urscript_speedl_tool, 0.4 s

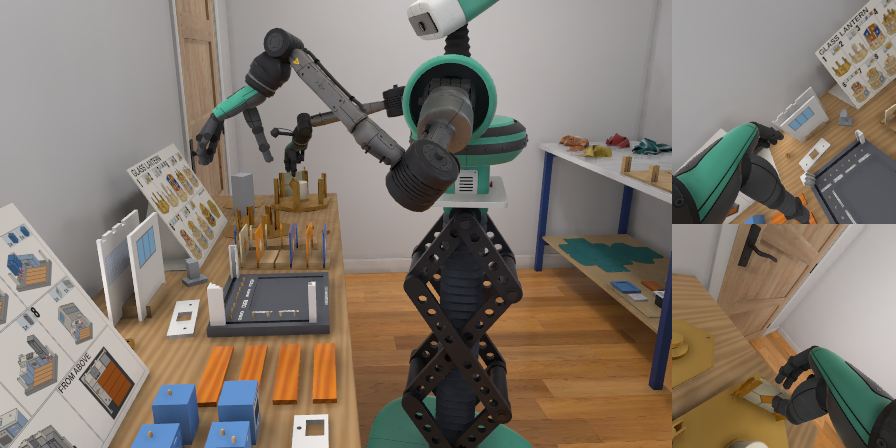R -172 406 1982, -4 100 7, -36 -8 93, 17, tips 15 31 125, 24 63 125, 6 63 125, -10 40 66, -21 39 60. L -190 177 1017, 1 100 -1, 100 -1 -9, 96, tips 15 12 123, 21 -106 124, 4 -106 125, -13 -107 122, -28 -104 102. Base. Camera 513, -1 30 96, 100 2 0

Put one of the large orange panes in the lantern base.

speedl(in_tool([0.010, -0.009, -0.150, 0.00, 0.00, -0.03]), a=5) # right
rq_move(211) # right
set_thumb([0.000, 0.000, 0.000]) # right
set_index([0.000, 0.000, 0.000]) # right
set_middle([0.000, 0.000, 0.000]) # right
set_ring([0.000, 0.000, 0.000]) # right
set_little([0.000, 0.000, 0.000]) # right
speedl(in_tool([0.000, 0.000, 0.000, 0.00, 0.00, 0.00]), a=5) # left
rq_move(0) # left
set_thumb([0.000, 0.000, 0.000]) # left
set_index([0.000, 0.000, 0.000]) # left
set_middle([0.000, 0.000, 0.000]) # left
set_ring([0.000, 0.000, 0.000]) # left
set_little([0.000, 0.000, 0.000]) # left
set_base([0.000, 0.000, 0.000])
